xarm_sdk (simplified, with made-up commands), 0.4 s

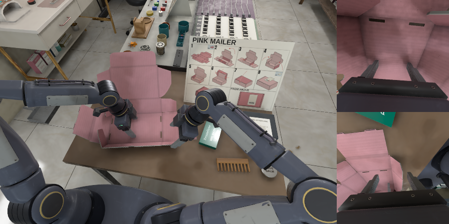R 358 -159 78, -9 47 -88, -98 -19 0, 80. L 405 23 17, 4 -20 -98, 98 19 0, 80. Base. Camera 49 -205 677, 56 12 -82, 16 -99 -3
right.set_servo_cartesian([357.9, -158.5, 77.7, 180.0, 28.3, -79.3])
right.set_gripper_position(616)
left.set_servo_cartesian([404.9, 23.5, 16.6, 179.9, 11.9, 101.0])
left.set_gripper_position(620)
base.move(0.0, 0.0, 0.0)

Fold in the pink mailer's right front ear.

right.set_servo_cartesian([358.8, -164.5, 48.8, 179.9, 28.4, -79.1])
left.set_servo_cartesian([404.7, 23.5, 5.2, 180.1, 11.9, 101.2])
left.set_gripper_position(622)
